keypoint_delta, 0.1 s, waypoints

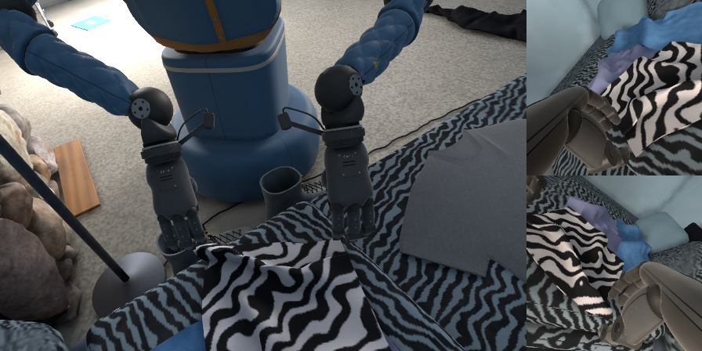R -179 457 343, 0 100 1, 21 1 -98, 40, tips 17 18 124, 26 75 124, 6 75 125, -15 75 121. L 77 454 333, 0 100 1, -8 -1 100, 37, tips 17 -20 123, 26 -73 124, 6 -73 124, -15 -73 121. Camera 826, -8 70 71, 99 12 0

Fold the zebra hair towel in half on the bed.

R502503500499500503501499494t500501500i500500500m500500500r500500500 L501500500498501500499501500t500500500i501499500m500499500r500500501
